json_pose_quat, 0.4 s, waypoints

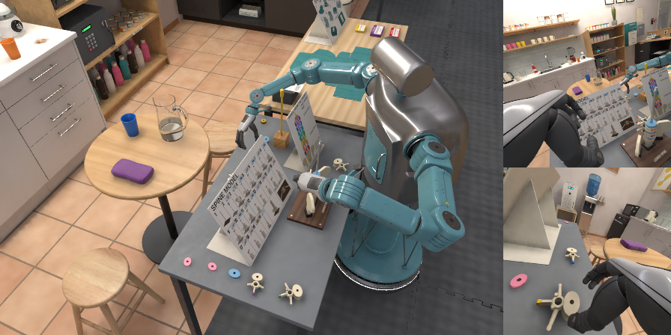R 612 -304 781, -17 34 -93, 89 45 0, 58, tips 15 10 124, 24 83 125, 6 84 125. L 488 306 1117, -21 -43 -88, -81 57 -8, 22, tips 17 -21 106, 17 -73 108, 6 -44 74. Base. Camera 740 1042 1988, -7 -70 -71, -99 13 -4
{"right": {"position": [0.612, -0.304, 0.781], "rotation": [0.165, -0.513, -0.837, -0.101], "gripper": 0.058, "thumb": [0.015, 0.010, 0.124], "index": [0.024, 0.083, 0.125], "middle": [0.006, 0.084, 0.125]}, "left": {"position": [0.488, 0.306, 1.117], "rotation": [0.197, 0.437, -0.865, 0.148], "gripper": 0.022, "thumb": [0.017, -0.021, 0.106], "index": [0.017, -0.073, 0.108], "middle": [0.006, -0.044, 0.074]}, "base": [0.000, 0.000, 0.000]}

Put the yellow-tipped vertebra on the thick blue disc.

{"right": {"position": [0.607, -0.295, 0.758], "rotation": [0.162, -0.509, -0.840, -0.098], "gripper": 0.059, "thumb": [0.014, 0.010, 0.124], "middle": [0.006, 0.083, 0.125]}, "left": {"index": [0.016, -0.073, 0.108], "middle": [0.006, -0.043, 0.074]}}
